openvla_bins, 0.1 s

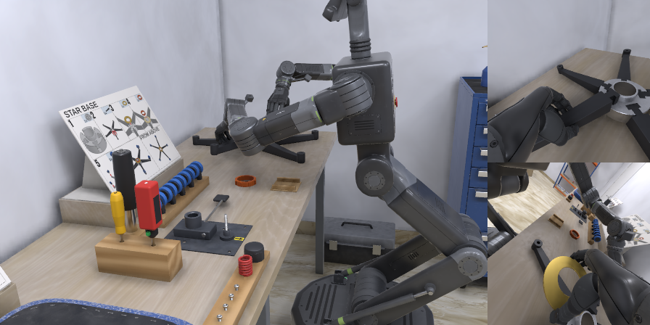R 158 -172 1913, 2 96 26, -37 25 -90, 96, tips 17 -14 121, 22 112 121, 4 111 123, -13 109 121, -28 102 104. L -40 -86 1891, 31 75 59, 72 21 -66, 26, tips 16 -26 124, 20 -69 126, 4 -67 125, -13 -65 121, -28 -64 109. Base. Camera 591, -4 -95 -32

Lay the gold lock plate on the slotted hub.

128 128 128 128 128 128 255 128 128 128 128 128 128 128 128 128 128 128 128 128 128 128 128 129 128 129 128 128 32 128 128 128 128 128 128 128 128 128 128 128 128 128 128 128 128 128 128
